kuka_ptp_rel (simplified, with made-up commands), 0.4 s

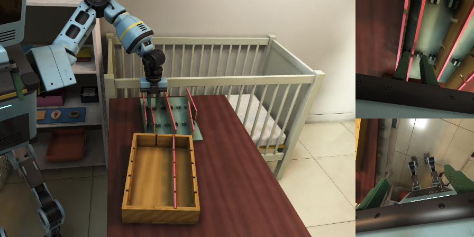R joints 152 5 -67 84 121 -115 93, 365 21 404, 0 0 -100, 0 -100 0, 110. L joints 60 137 -65 119 -59 52 130, 213 599 105, 2 -1 -100, 53 85 1, 22. Torso joints 353. Base. Camera 1026 -36 772, -58 57 -58, 66 75 7

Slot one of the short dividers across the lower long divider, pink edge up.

L: PTP_REL {A1 2.10, A2 1.54, A3 -6.65, A4 -0.64, A5 -0.05, A6 -2.19, A7 -4.25}
